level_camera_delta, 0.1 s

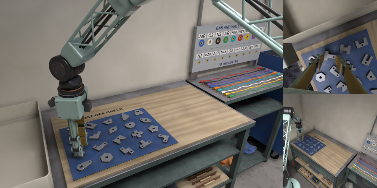R -243 570 667, 0 100 0, 4 0 100, 51. Base. Camera 1485, 0 45 89, 100 0 0

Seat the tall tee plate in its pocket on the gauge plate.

R500503499500500500492 B500500500
